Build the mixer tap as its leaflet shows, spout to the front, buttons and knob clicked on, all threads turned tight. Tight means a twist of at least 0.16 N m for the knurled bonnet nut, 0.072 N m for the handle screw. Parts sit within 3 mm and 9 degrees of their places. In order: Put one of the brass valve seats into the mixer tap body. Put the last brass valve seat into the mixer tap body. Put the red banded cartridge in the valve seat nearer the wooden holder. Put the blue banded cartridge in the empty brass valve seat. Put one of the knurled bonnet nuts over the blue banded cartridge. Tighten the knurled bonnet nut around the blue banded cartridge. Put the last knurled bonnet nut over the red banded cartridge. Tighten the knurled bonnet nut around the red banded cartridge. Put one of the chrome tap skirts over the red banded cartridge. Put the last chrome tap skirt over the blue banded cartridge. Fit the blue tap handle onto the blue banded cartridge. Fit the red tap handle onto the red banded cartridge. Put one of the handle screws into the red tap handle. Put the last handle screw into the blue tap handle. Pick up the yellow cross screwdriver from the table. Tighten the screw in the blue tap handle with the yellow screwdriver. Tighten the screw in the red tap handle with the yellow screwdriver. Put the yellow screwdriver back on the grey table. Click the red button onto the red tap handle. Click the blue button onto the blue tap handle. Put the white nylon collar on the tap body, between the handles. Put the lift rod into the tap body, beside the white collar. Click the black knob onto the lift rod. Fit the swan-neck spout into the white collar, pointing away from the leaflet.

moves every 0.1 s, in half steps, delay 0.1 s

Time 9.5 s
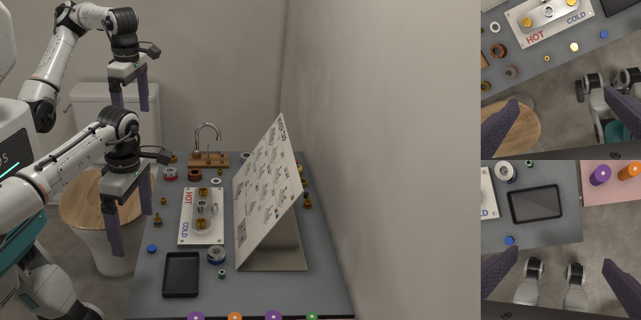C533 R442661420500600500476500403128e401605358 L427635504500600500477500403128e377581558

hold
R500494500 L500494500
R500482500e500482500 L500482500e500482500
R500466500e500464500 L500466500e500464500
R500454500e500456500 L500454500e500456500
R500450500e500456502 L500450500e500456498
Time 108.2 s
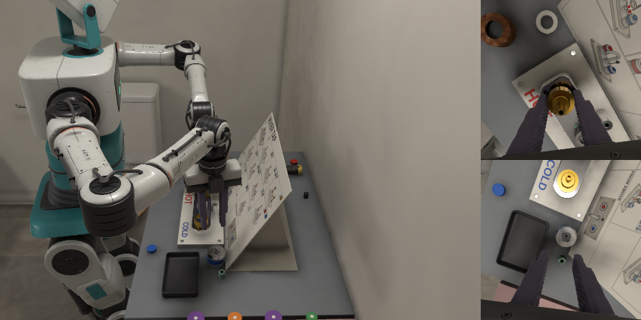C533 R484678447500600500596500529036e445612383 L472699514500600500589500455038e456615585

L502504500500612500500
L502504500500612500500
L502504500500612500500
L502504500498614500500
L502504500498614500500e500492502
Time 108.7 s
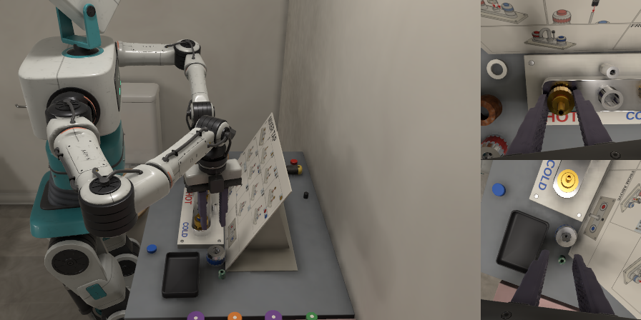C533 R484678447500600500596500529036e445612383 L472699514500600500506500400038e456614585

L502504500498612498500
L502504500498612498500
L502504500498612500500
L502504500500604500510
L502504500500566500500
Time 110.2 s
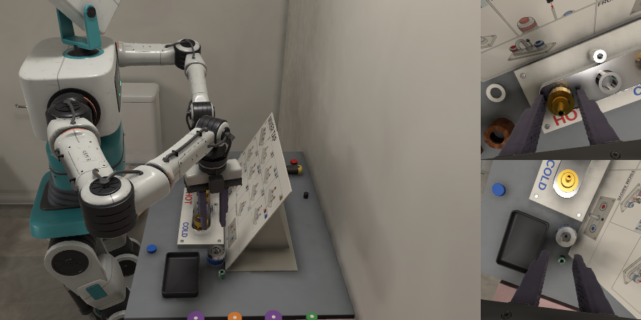C533 R484678447500600500596500529036e445612383 L473699514500600500491500400048e456613585

L500500502500386500500
L498500500500388500500
R500500500 L500500500500388500500
L500500500500388500500
L500500500500388500500
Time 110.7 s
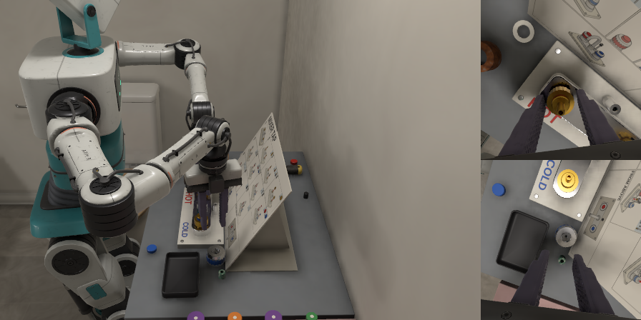C533 R484678447500600500596500529036e445612383 L473699514500600500583500444048e456613585

L500500500500388500500
L500500500500386502500
L500500500500386502500
L500500500502388500500
L500500500502388500500e500500500
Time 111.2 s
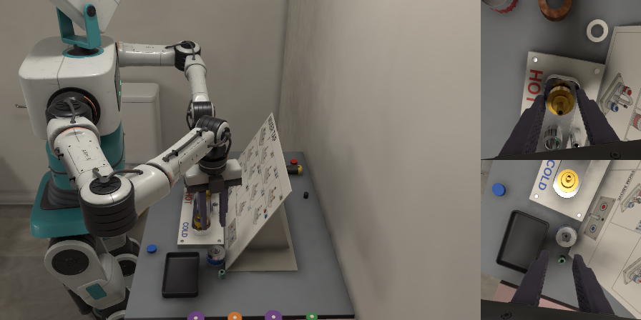C533 R484678447500600500596500529036e445612383 L473699514500600500589500545048e455615586

L500500500500388500500
L500500500500388500500
L500500500502388500500
L500500500502386500500
L500500500500386500500
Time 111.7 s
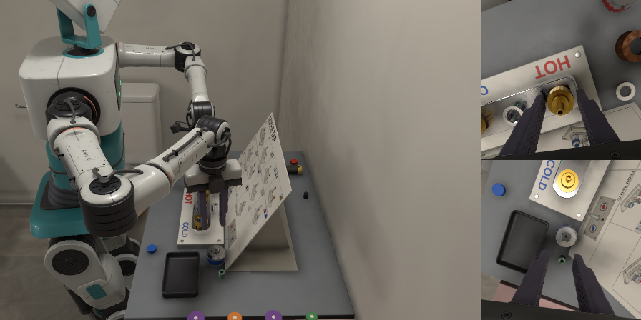C533 R484678447500600500596500529036e445612383 L473699514500600500504500600048e455616586

L500500500500388500500e500498502
L500500500500396500485
L500500500500434500500
hold
hold
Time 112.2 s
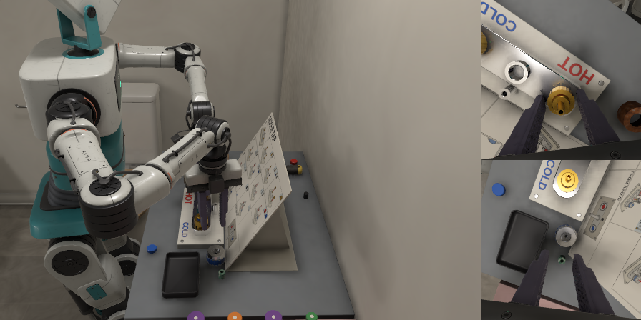C533 R484678447500600500596500529036e445612383 L473699514500600500429500571048e455617586

hold
hold
L500500500500508500500
L500500500500546500493
L500500500500590500500
L500500500500610500504
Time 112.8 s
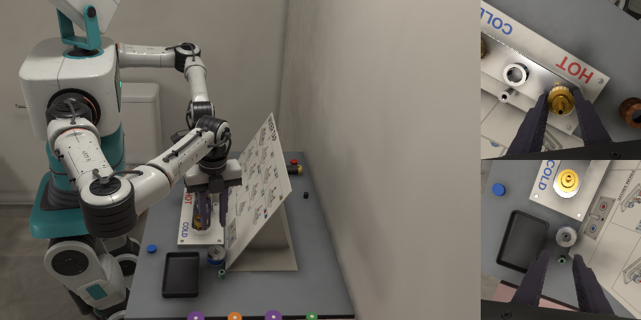C533 R484678447500600500596500529036e445612383 L473699514500600500441500580038e455617586

L500500500500612500500
L500500500500612500500
L500500500500612500500
L500500500498612500500
L500500500498614500500
